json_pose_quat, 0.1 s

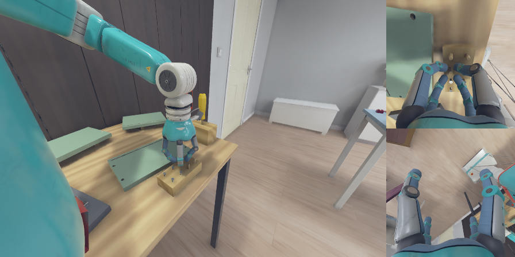R 305 -458 529, 0 0 -100, 0 100 0, 126, tips 0 -73 123, 72 0 123, 0 72 123, -72 0 123. L 325 309 51, -1 1 -100, 79 -61 -1, 21, tips 0 17 123, 17 0 123, 0 -17 123, -17 0 123. Base. Head 46 26. Camera 141 66 292, 63 65 -43, 72 -70 0
{"right": {"position": [0.305, -0.458, 0.529], "rotation": [0.000, 0.000, -1.000, 0.000], "gripper": 0.126, "thumb": [0.000, -0.073, 0.123], "index": [0.072, 0.000, 0.123], "middle": [0.000, 0.072, 0.123], "ring": [-0.072, 0.000, 0.123]}, "left": {"position": [0.325, 0.309, 0.051], "rotation": [0.006, -0.897, -0.441, 0.001], "gripper": 0.021, "thumb": [0.000, 0.017, 0.123], "index": [0.017, 0.000, 0.123], "middle": [0.000, -0.017, 0.123], "ring": [-0.017, 0.000, 0.123]}, "base": [0.000, 0.000, 0.000], "head": [0.799, 0.448]}

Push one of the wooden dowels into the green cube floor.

{"right": {"position": [0.305, -0.458, 0.530]}, "left": {"position": [0.325, 0.308, 0.044], "rotation": [0.005, -0.898, -0.441, 0.000], "middle": [0.000, -0.017, 0.124]}, "base": [0.000, 0.000, 0.001], "head": [0.797, 0.448]}
